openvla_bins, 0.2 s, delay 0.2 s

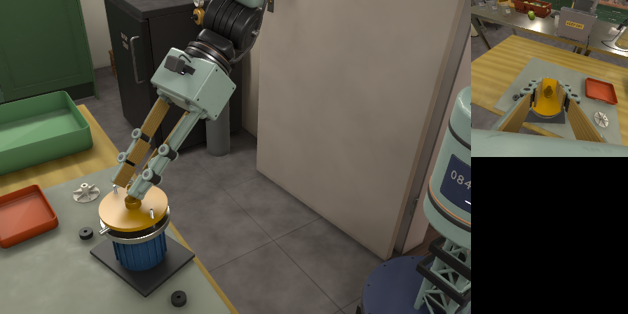R -181 39 769, -52 85 -9, -73 -39 57, 38. Camera 671, 0 -82 -57

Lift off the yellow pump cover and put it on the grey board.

128 129 128 128 128 128 56
